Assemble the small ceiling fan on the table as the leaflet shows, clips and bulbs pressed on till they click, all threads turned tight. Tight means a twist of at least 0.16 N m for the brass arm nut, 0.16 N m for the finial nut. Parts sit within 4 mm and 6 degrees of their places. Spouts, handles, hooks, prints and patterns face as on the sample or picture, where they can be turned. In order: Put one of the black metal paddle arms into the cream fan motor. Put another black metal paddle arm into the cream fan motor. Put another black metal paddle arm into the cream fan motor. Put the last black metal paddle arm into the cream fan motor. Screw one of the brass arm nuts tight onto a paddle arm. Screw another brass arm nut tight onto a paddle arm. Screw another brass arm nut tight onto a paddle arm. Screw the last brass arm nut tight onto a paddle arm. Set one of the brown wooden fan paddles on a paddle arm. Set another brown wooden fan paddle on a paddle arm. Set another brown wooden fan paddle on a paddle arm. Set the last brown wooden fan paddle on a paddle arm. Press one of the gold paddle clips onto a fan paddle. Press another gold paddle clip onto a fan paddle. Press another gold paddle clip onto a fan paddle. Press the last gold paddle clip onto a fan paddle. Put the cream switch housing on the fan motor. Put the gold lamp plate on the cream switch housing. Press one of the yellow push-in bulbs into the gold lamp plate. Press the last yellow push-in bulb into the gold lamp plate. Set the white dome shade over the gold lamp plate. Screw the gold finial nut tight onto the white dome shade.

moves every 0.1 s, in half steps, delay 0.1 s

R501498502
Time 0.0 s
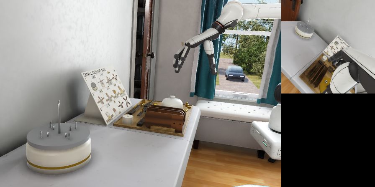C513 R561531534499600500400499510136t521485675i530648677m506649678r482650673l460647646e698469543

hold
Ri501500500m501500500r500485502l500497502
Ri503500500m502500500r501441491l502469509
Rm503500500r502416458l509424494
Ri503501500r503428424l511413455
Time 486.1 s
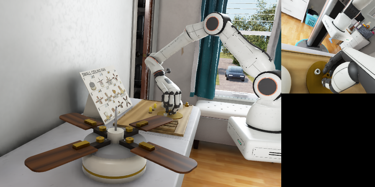C513 R543596585500600499565500424013t522548676i534583678m509582678r486557593l470556584e584480548

Rm500496498r500500496l501501496
Rt501509498i499495499m500495498r500500496l501501496
R502496499r500500496
R502488499r500501496l500501497
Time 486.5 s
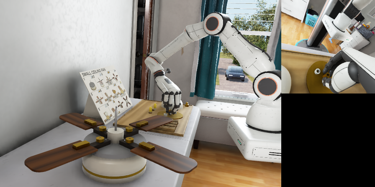C513 R543596585500600499565500424010t522550676i533582678m509581677r486557588l470557579e584480548

R502476499r500501496l500501497
R500462500t500509497r499501496l500501497
R500452500
R502454499t500510497i499495498r499501497l500501497
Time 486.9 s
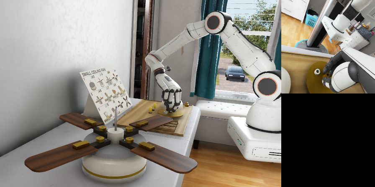C513 R543591585500600500565500424010t522550676i533582678m509580677r486558583l470558575e585478547

R504466499t501510497r500502498
R501484497r500502498l500501498
Rr500502499
hold
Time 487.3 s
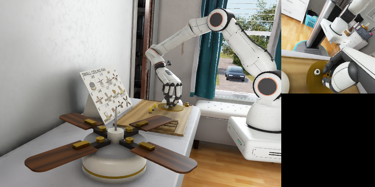C513 R543584585500600500565500424009t521551676i533582678m509581677r486559580l469559572e587476545

R502496499
R502494499
R500478496500498500500
R498456490501492502500
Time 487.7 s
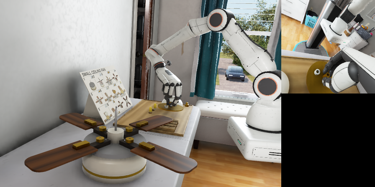C513 R543584585500600499565500424009t521551676i533582678m509581677r486560580l469559572e587476545

R492430469502478510500
R484412444500460517500
R476412423501442523500
R469426411501432525500
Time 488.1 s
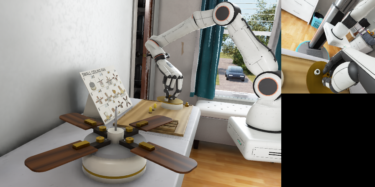C513 R540571579493600500577505436009t521551676i533582678m509581677r486560580l469559572e592468537

R467438406501426523500
R466448404498424522500
R466458408498424522500
R465464411499424520500
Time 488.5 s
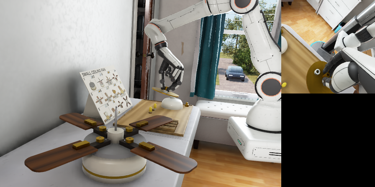C513 R532557559476597491596522485009t521551676i533582678m509581677r486560580l469559572e602457519

R465466411499424520500
R462470410498424518500
R462472410500424517500
R460476410502424516500
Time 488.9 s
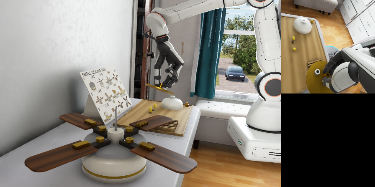C513 R523550538472593476584536540009t521551676i533582678m509580677r486560580l469559572e612453510

R460478410502424516500
R458478409501424514500
R457480407503424514500
R457482407506424515500
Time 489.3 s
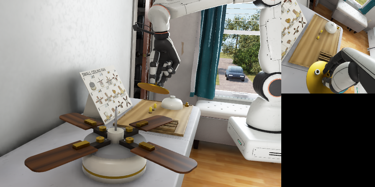C513 R514545518481591464544541580009t521551676i533582678m509580677r486560580l469559572e617452505

R456482405506422515500
R458484405508424514500
R457486403510422513500i499494498r499501499
R457486403510424515500
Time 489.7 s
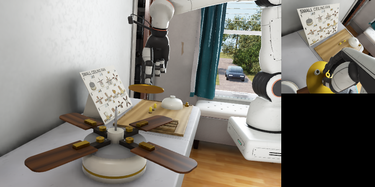C513 R505542497496593463488537592009t521551676i533582678m509580677r486560580l469559572e618452502

R456486405510426515500
R458490405511426517500
R458492398514424518500
R460492398514426518500
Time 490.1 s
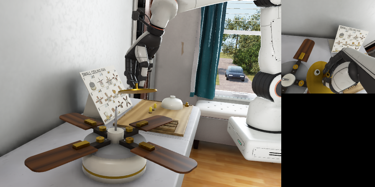C513 R496540476507596474436524573009t521551676i533582678m509580677r485561579l469559572e615452499

R460496400516428519500
R462500403517430521500
R468504414514436520500
R475506430511448517500
